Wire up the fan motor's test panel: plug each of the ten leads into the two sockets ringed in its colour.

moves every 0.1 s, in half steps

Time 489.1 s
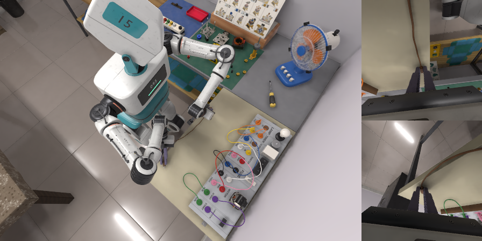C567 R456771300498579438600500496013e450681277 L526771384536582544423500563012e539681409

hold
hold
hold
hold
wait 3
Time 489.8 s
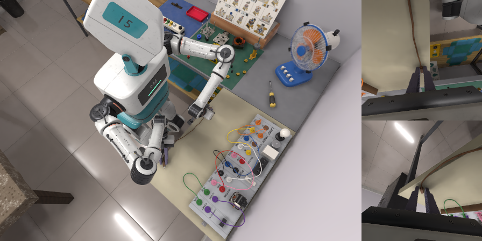C567 R456771300498579438600500496020e450681277 L526771384536582544423500563012e539681409

R500494500503498500497
R500484503504498501505
R500474506506500500500
R500470506506502500500
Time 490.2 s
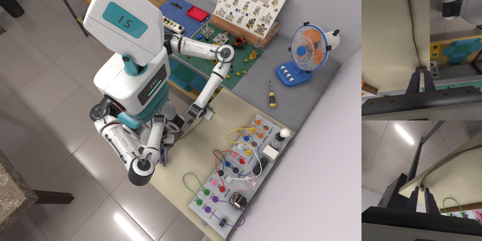C567 R456768301498580441600500497019e448678275 L526771384536582544423500563012e539681409

R499476504
R500486503503500500500
hold
hold
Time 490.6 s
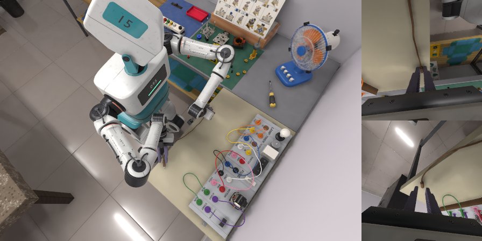C567 R456764302498582443600500496025e446675274 L526771384536582544423500563012e539681409

hold
hold
hold
R498508496500502500500
R498518493
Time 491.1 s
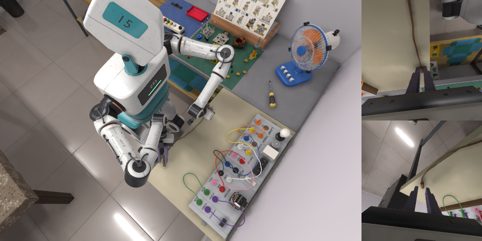C567 R456765301498582443600500495025e446676274 L526771384536582544423500563012e539681409

R498524493500504500500
R501524493500504500500
R500520494500504500500
R500516497
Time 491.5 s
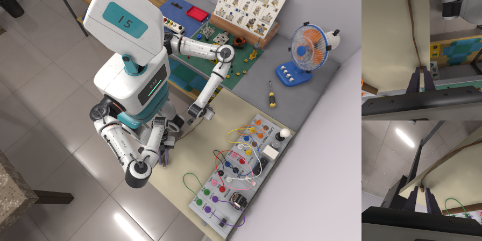C567 R456770300496582443600500493025e446679273 L526771384536582544423500563012e539681409

R500510500
hold
hold
R500500500500500500475
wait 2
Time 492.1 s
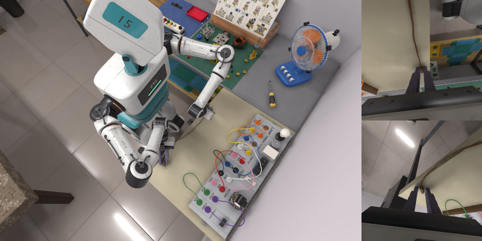C567 R456771300496582443600500493017e446680273 L526771384536582544423500563012e539681409

hold
hold
hold
R500488500 L500492500
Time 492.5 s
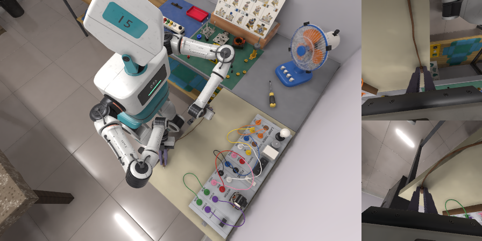C567 R456771300496582443600500493013e446680273 L526771384536582544423500563012e539681409

R503472503504500498500 L500480500497502500500
R510452507508502494500 L503464500490500502500
R520436513512504490500 L506452497483498504500
R539432528516508485500 L517446494479496505500
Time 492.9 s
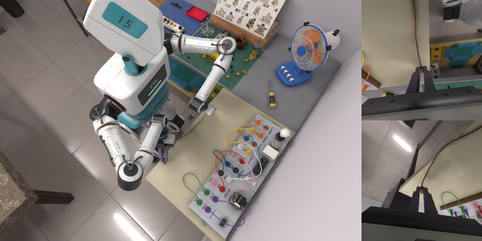C567 R459759302500586449599494490013e441673271 L527762383534587536422504563012e541676415

R558438540522510482500e477458498 L528442490475496507500
R577450552523508481500e496466507 L542446484471496508500
R589462563525508479500 L554452479468496508500
R595474568525508479500 L564460475466496507500
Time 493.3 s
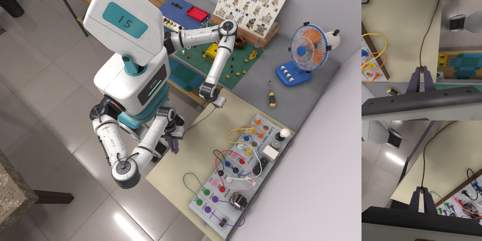C567 R477749314510593465597483481013e440666272 L537751379528595517420513558012e543669434

R596482567526506478500 L567468472466498507500
R596484567524506476500 L570472472465498506500
R598484568524506474500 L571474470463500504500
R598484571523502472500e532508521 L571476470463502504500e487514564
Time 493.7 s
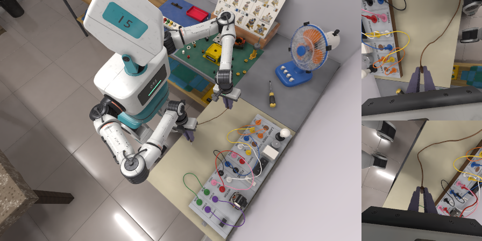C567 R498745329525595481591470472013e446668276 L552745373523597491419524553012e542671452

R598486571522502474500e532508524 L570476472463502502500e488514560
R596486570520502472500 L570476472462504500500e485516557
R598486565518500468500 L571478470460504499500
R605484545517500467500 L571478467459504497500
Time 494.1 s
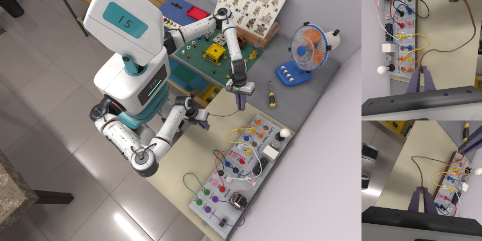C567 R519742344545589494583456466013e454670281 L568740366521590463420538546012e539675464

R611486518518500465500 L571480467459504495500
R614488491518502465500 L568486467459502495500
R613488471518506468500 L567492466459498497500
R612488464520508469500 L567496466462494500500
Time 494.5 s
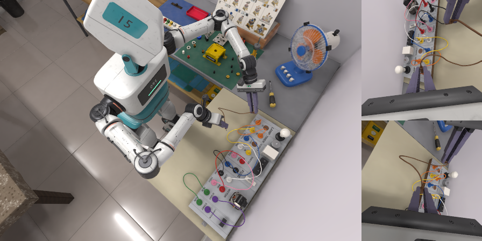C567 R544739341564577504570443457013e455678281 L583737359523575437421552532012e537682470

R612488464524512471500e497544492 L565498465463492504500
R610492463531516475500e503542500 L561504463465488511500
R606496462537520480500 L557512468467482518500
R596502463542524487500 L546526474473480527500
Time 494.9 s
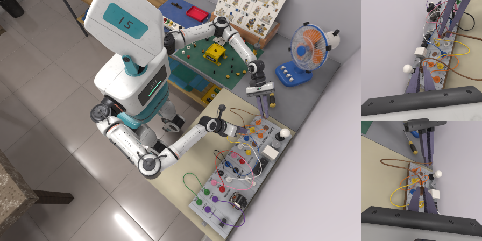C567 R568737334577563512554447434013e455687281 L596739352523559423413548510012e539689467

R583504465544526491500 L536532482477478531500
R562522468545528495500 L525538488480476533500
R544540473544528500500 L521538492483476533500
R530550476544528502500 L515538495486478536500
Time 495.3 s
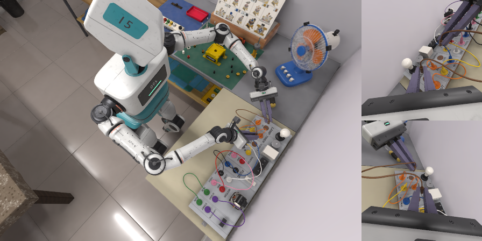C567 R580743328580557516537473411013e458698285 L602747349523554419403524489012e540696462

R520554478544526505500 L513538498490478537500e503510481
R512558481539522508500 L511536497494478533500
R507554487530518509500 L510534498500482527500
R504542496516510506500 L503528500501490517500
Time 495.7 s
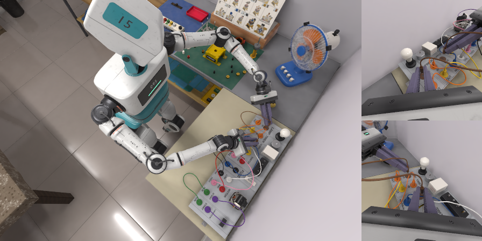C567 R583754324580557519523499403013e458707288 L604755348521557420403501475012e541698457

R501526499506504503500 L501516501
R499512499
L500502500
R500502497499500501500
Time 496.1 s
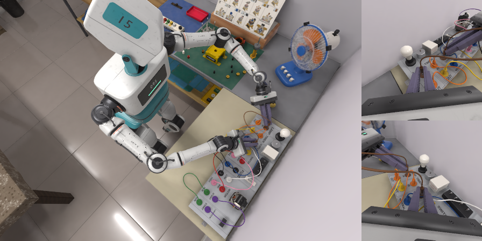C567 R583756324580557519522500403013e458709289 L604756349521557420403500474012e541699457

hold
R500500500
hold
hold
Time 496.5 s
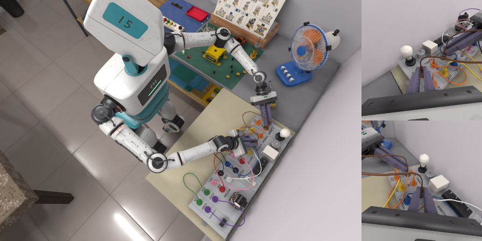C567 R583756324580558518522500403013e458709289 L604756349521557420403500474012e541699457

hold
hold
R500504500507500501500 L500502500
R501506501514500502500 L501504499
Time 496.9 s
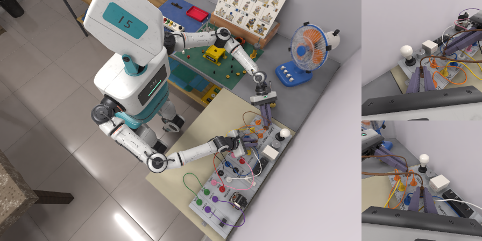C567 R583757324579558520522504403013e458709289 L604757349521557420403500474012e541699457

R501506501517500502500 L500506497
R501504501514500502500 L499508499
R500508500510500501500 L500510500
R500510500 L500510500
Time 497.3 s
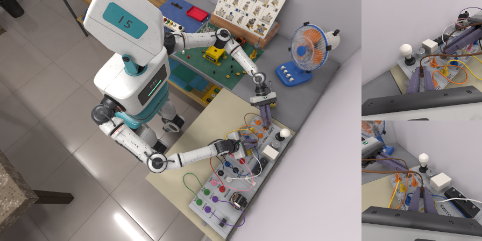C567 R583758325579556526522513403013e458711290 L604758349521557420403500474012e541700456

R500514500 L500512500
R499514501 L501514501501500501500
R499520501499500501500 L500520503
R497530500499498504500 L500528503506500503500
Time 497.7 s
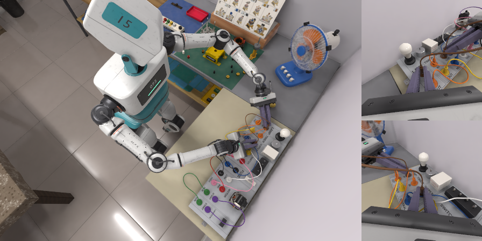C567 R583759325579555525522512403013e458712290 L604759348521556420403500474012e541702455

R494546500498498509500 L499546504507500504500
R493564499498500511500 L498562509510502504500
R490576499498500514500 L496576510512502505500
R487592499499498518500 L496590513516500506500
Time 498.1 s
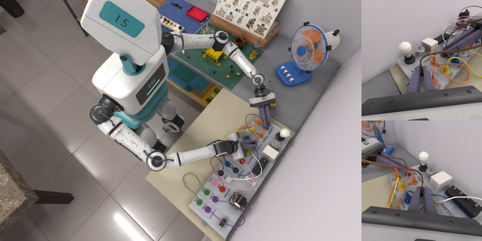C567 R583761324580554525523511403013e458713292 L604761348522555420403500474012e540704454

R487592499 L496590513
R487582499 L496580510
R492556500498500517500 L498556509513502507500
R494532500499500513500 L499530504509502505500
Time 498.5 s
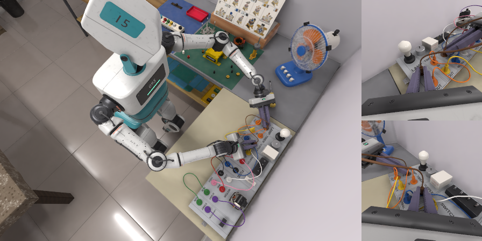C567 R584762324580554525523512403012e458714292 L604762348522555420404500474012e540704454

R497514503499500510500e504486496 L499514501506502505500
R499500501502500507500 L500500500504502504500
R500498503 L500498500
hold
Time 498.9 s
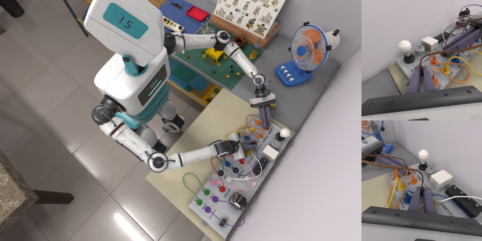C567 R584762324579557525522512403012e458712291 L604762348520557420403499475012e541703455

hold
hold
hold
R499496504
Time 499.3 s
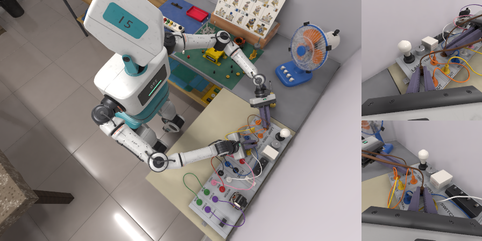C567 R584762324578557525522512403012e458712291 L604762348520557421403499475012e541703455

hold
R497496506
hold
hold
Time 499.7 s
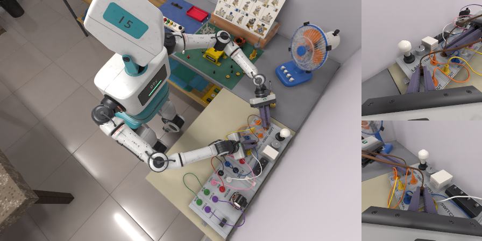C567 R584762324578557525522512403012e458711291 L604762348520557421403499475012e541703455

R499498501
hold
hold
hold
R500498500
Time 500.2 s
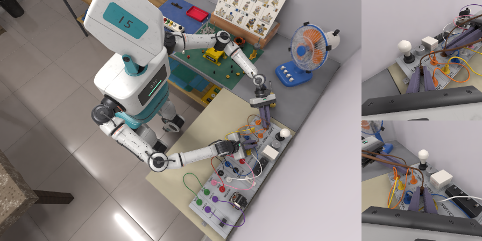C567 R584762324578557525522512403012e458711291 L604762348520557421403499475012e541703455

hold
hold
hold
R500498500503500500510 L499498501500500500510
R500500500500500500506 L499498501499500499506
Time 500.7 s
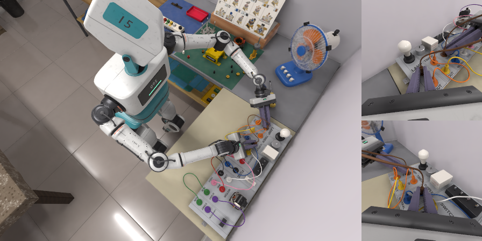C567 R584762324578557525522512403014e458711291 L604762348520557421403499475012e541703455

hold
R497504500 L500498500500500500500
hold
hold
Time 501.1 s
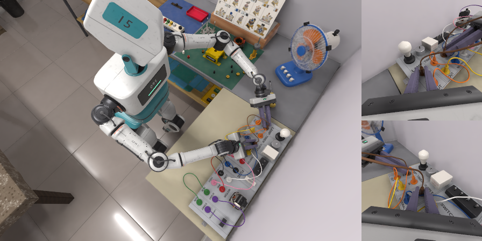C567 R584761325578557525522512403018e459711291 L604761348521557420403499475018e541703455

L499502501
R489492498501500499500 L496494510
R474478495 L494480521
R457460490 L487464537
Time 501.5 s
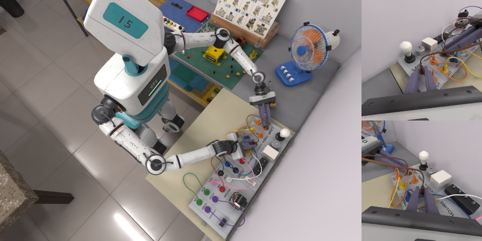C567 R580759324579557525522512403018e456711288 L603758351521557420403499474018e540701458

R440444488 L478450550
R429438494 L467442548
R427438506 L456440539
R428440516 L447440528
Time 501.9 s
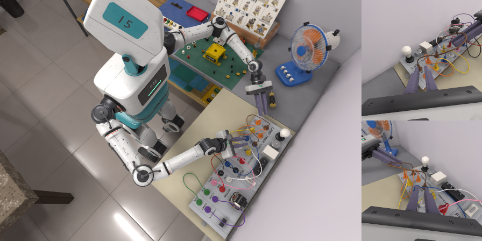C567 R565745323579556525522512403018e445707276 L595746361521557421403500474018e536693471

R430442520 L440440521
R429442524 L436440517
R429440524501498501527e463474472 L435440514500500500527
R430442523e466468475 L438442514
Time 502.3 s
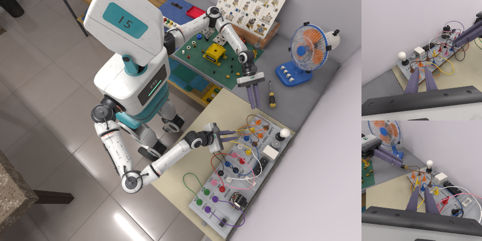C567 R549732328579556525522513403018e436703269 L581733365522557421404500474018e530687482

R433444523 L440444512
R447454519 L449454511
R462470514 L466470507
R482484508 L483484504
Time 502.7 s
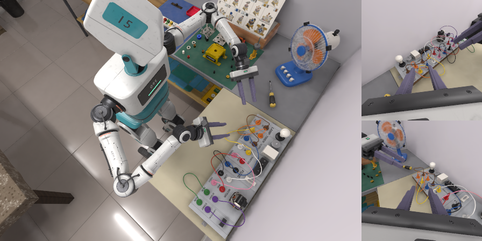C567 R539723331579556525522513403045e430698265 L572724367521557421403500474045e525685488

R494496503
hold
hold
hold
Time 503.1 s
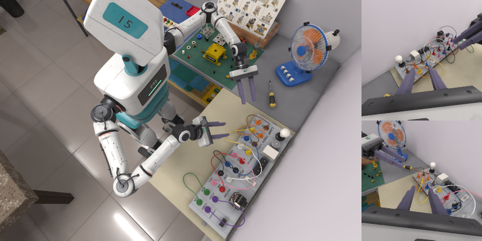C567 R539723331578556526522513403045e430698265 L572723367521557421403500474045e525684489

hold
hold
hold
hold
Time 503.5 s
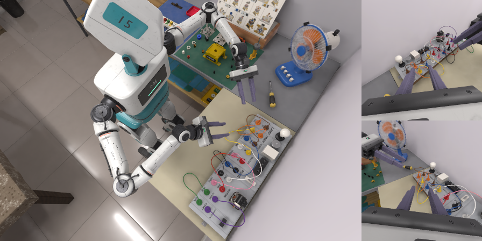C567 R539723331578556526522513403045e430698265 L572723367521557420403500474045e525684489

hold
hold
hold
hold
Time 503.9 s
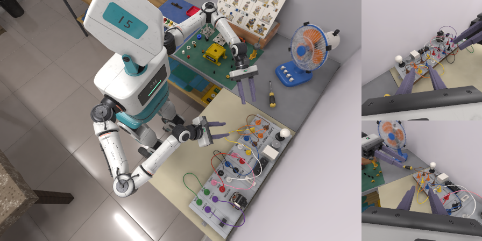C567 R539723331578556526522513403045e430698265 L572723367521557420403500474045e525684489

done
